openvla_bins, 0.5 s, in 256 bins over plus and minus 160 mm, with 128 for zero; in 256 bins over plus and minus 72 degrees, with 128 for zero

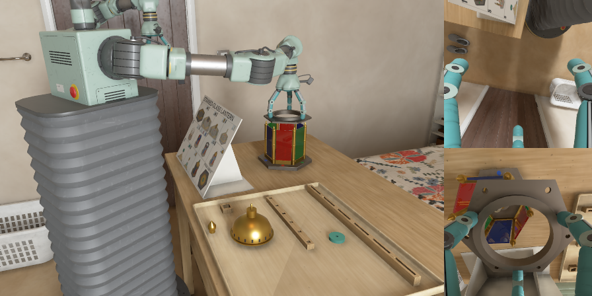R 251 -136 1363, 4 94 35, -28 34 -89, 119, tips 0 -69 148, 59 33 148, -58 33 148. L -292 -389 1528, 4 93 35, -52 32 -79, 142, tips 0 82 147, 71 -41 147, -71 -41 147. Base. Camera 1371, -4 -93 -35

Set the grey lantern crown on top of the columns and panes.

131 134 160 128 125 127 187 128 128 128 128 128 128 128 128 128 127 128 129 128 128 128 255 128 128 128 128 128 128 128 128 128 128 128 128
